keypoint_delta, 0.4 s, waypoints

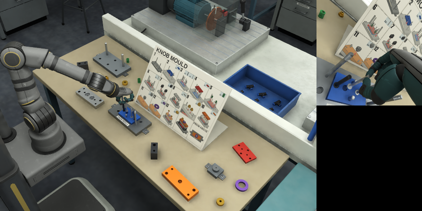R -136 1057 1053, 7 100 3, 91 -7 41, 0, tips 15 30 90, 16 45 91, 6 35 59. Base. Camera 1151, 0 71 70, 100 0 0

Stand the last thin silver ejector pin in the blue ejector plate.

R500508501499500501499500501t500502499i500498499m500500500 B501500500
